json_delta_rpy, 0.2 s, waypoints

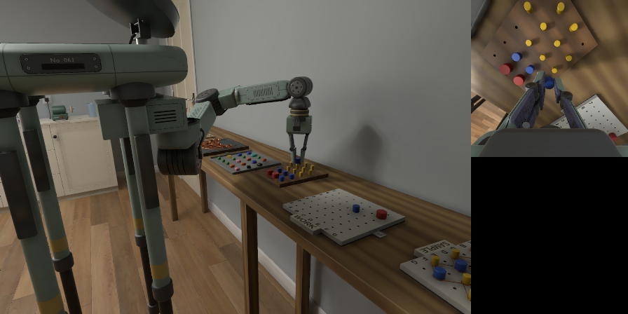R 648 -23 91, 0 1 -100, 70 -72 -1, 16. Base. Camera 6 -788 383, 44 86 -28, 88 -46 -4

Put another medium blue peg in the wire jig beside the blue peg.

{"arm": {"position": {"x": -8.7, "y": -48.2, "z": -0.2}, "rotation": {"roll": -0.3, "pitch": 0.2, "yaw": -0.3}, "grip": 0.00}, "base": {"forward": -0.1, "left": -0.1, "turn_left": 0.0}}
